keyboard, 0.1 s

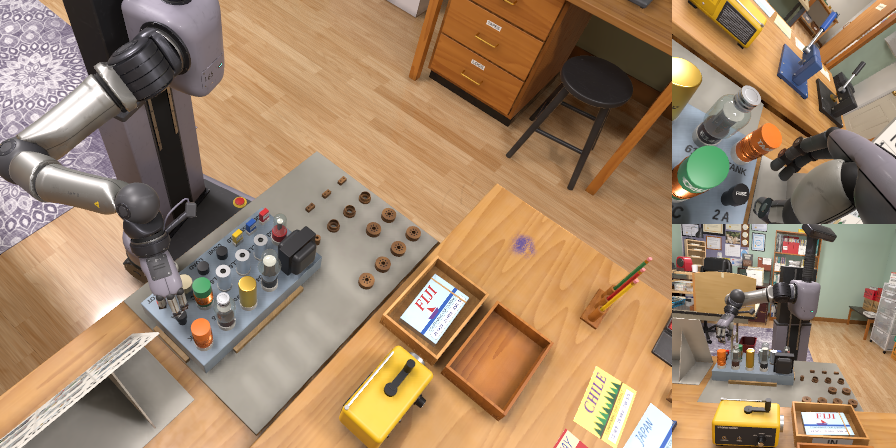R -198 929 446, 0 100 0, 42 0 -91, 27, tips 12 20 104, 20 59 106, 5 59 105, -8 34 55. Base. Camera 1089, 9 82 56, 99 -11 0

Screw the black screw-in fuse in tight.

> a3 r15 w10
